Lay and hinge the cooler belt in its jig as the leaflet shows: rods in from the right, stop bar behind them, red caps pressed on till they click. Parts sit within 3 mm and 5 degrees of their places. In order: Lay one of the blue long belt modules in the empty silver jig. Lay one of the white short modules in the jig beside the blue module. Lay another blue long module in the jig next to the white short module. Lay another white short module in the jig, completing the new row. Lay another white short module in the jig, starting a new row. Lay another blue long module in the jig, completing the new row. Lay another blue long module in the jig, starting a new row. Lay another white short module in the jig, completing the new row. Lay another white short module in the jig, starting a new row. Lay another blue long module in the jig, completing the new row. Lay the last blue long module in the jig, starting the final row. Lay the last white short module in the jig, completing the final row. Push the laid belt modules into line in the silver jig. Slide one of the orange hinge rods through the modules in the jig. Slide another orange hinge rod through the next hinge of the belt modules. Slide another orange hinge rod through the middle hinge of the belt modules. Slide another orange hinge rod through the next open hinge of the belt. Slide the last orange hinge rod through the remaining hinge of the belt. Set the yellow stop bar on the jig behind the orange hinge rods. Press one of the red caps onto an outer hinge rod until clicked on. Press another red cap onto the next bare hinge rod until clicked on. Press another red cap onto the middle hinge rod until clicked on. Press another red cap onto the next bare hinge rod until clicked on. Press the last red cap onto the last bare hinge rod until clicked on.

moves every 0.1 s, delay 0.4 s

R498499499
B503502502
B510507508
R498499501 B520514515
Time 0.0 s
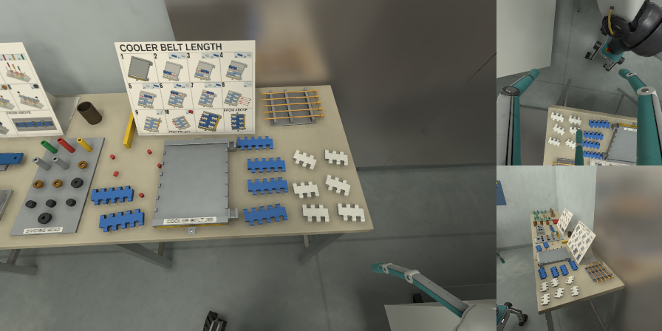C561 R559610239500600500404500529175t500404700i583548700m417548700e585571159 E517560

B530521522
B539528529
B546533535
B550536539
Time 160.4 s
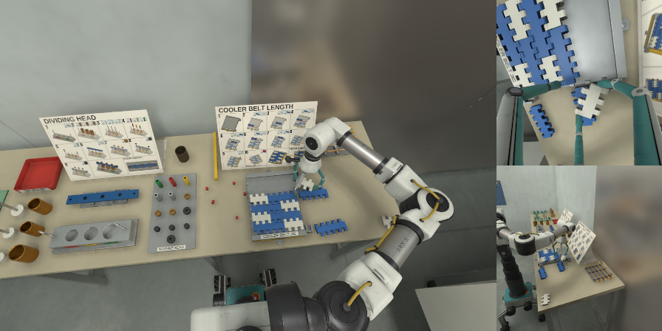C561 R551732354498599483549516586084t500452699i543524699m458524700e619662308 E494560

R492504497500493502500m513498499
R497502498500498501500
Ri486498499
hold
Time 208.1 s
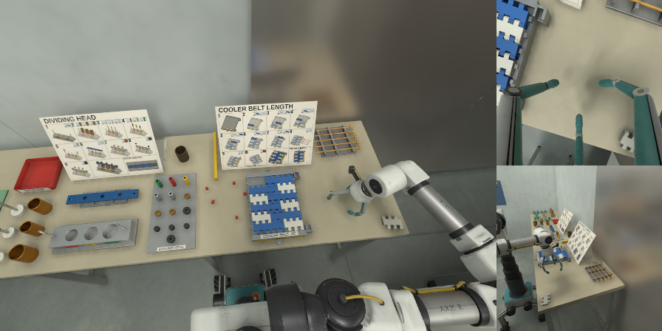C560 R600731340494597523597511479095t500445700i547527700m453527700e642648240 E494560

R563499480507543518500e487498455
R561500480507541518500e488504463
R552504483505534516500
R540507487504526513500
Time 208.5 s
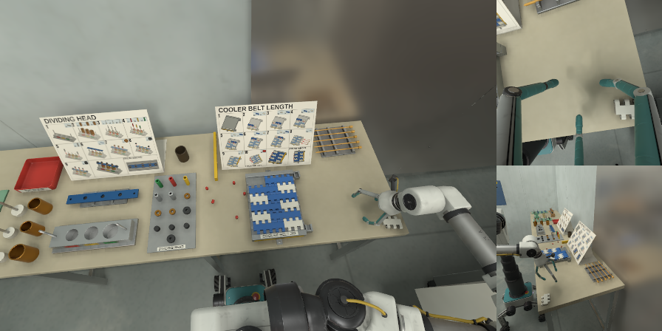C560 R622731334492594534570529435096t500445700i547527700m453527700e639644221 E494560

R524509492503517508500
R512508496
R504505498501504501500
hold
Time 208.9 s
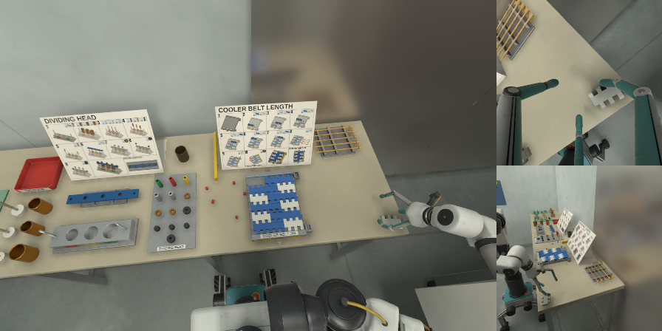C560 R641732329491589544528545415096t500445700i547527700m453527700e635645210 E494560

hold
hold
hold
hold
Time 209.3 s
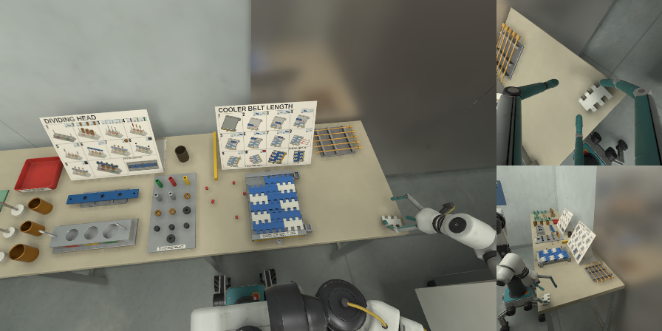C560 R646734328492588547516548414096t500445700i547527700m453527700e634645209 E494560

hold
R498499501
hold
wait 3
R499504500
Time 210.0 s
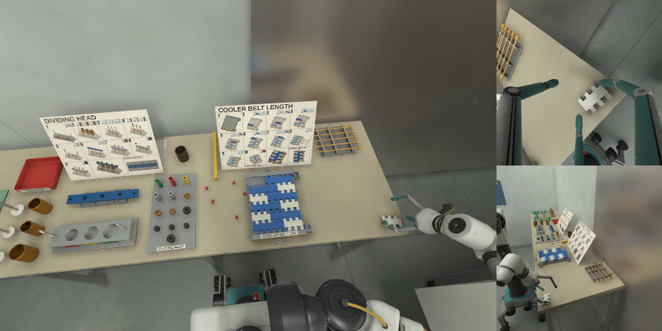C560 R646734328492588547516548414096t500445700i547527700m453527700e634645209 E494560

R498509501
R498516501
R498519501
R498518500
R498514500
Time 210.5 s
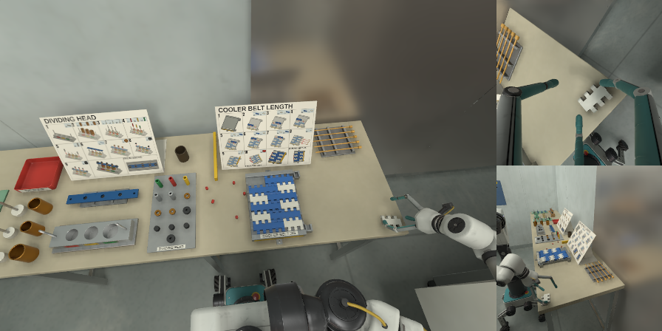C560 R646736328492588547516548414096t500445700i547527700m453527700e635645209 E494560

hold
R498503500500500500500
hold
Rt500502500i498499500m502499500
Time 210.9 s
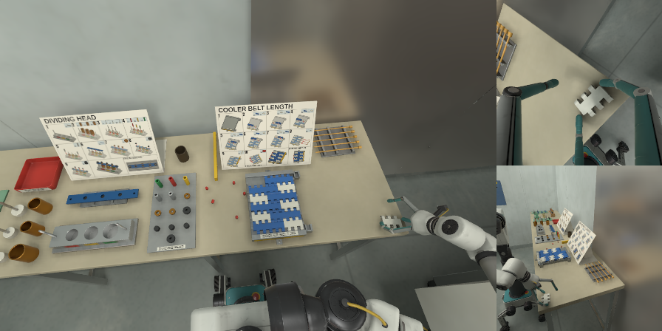C560 R646742328492588547516548414096t500445700i547527700m453527700e635647211 E494560

Rt500504500i496498500m504498500
Rt500504500m504498500
Rt500505500i496498500m504498500
Rt500501500i498499500m502499500
Rt500504499i493496499m507496499
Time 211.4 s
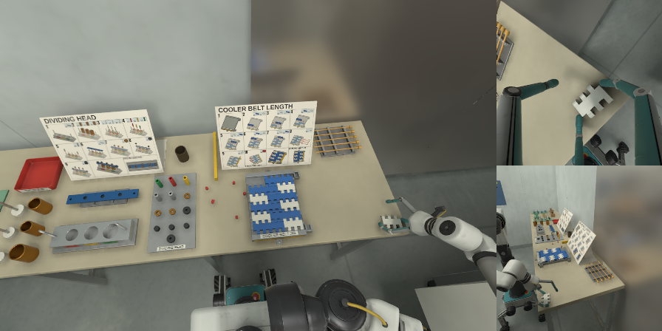C560 R645743328492588547516548414094t500446700i546527700m454526700e636647211 E494560

Rt500505499i491495499m509495499
Rt500507499i489494499m511494499
Rt500499500i498501500m502501500
Ri498502500m502502500
